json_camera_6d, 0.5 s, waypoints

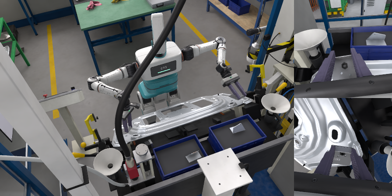R -125 200 1590, 6 82 57, -41 54 -73, 43. L 673 -14 1688, 46 82 -35, -88 37 -28, 43. Base. Camera 1492, -10 -68 -73
{"right": {"position": [-0.125, 0.200, 1.590], "rotation": [0.908, 0.192, -0.372, -0.415, 0.540, -0.732], "gripper": 0.043}, "left": {"position": [0.673, -0.014, 1.688], "rotation": [0.101, -0.437, -0.894, -0.883, 0.374, -0.283], "gripper": 0.043}, "base": [0.000, 0.000, 0.000]}

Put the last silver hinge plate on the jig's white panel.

{"right": {"position": [-0.149, 0.244, 1.618], "rotation": [0.510, 0.519, -0.686, -0.854, 0.399, -0.334], "gripper": 0.033}, "left": {"position": [0.696, -0.012, 1.742], "rotation": [-0.011, -0.532, -0.847, -0.932, 0.313, -0.184], "gripper": 0.033}, "base": [0.000, 0.000, 0.000]}
